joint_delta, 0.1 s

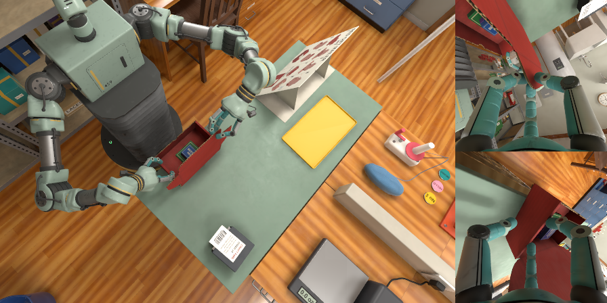R joints 64 42 -46 104 -116 107 111, 489 -131 930, 0 60 -80, -1 80 60, 55, tips 0 -36 147, 31 19 147, -31 18 147. L joints 93 32 -61 74 -90 100 18, 566 71 1123, 0 -79 -62, 100 0 0, 8, tips 0 15 145, 9 -5 143, -10 -6 143. Torso joints 273. Base. Camera 751 -182 1919, -13 28 -95, 73 68 10

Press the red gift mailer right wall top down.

R497499490500491501501485t500500500i501488499m500491500 L496495500500499493505511t500506502i507496503m499500503 B500500500
